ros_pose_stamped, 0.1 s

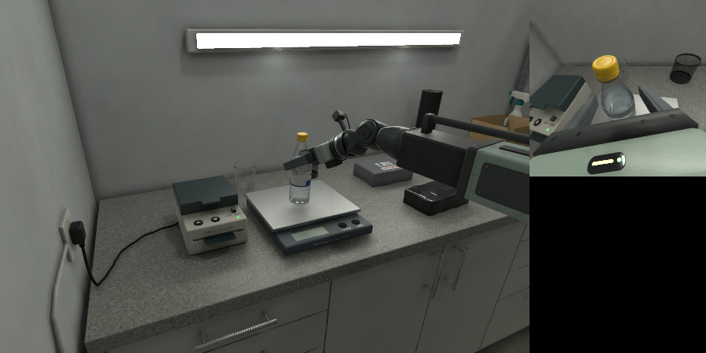R 230 -835 183, 32 -80 -50, -93 -38 0, 88. Camera 672 -39 531, -35 -85 -40, -92 38 0
pose: {position: {x: 0.2300, y: -0.8345, z: 0.1825}, orientation: {x: 0.718, y: -0.483, z: 0.414, w: 0.281}}
gripper: {position: 0.0882}

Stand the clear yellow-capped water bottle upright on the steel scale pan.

pose: {position: {x: 0.2300, y: -0.8345, z: 0.1826}, orientation: {x: 0.718, y: -0.483, z: 0.415, w: 0.281}}
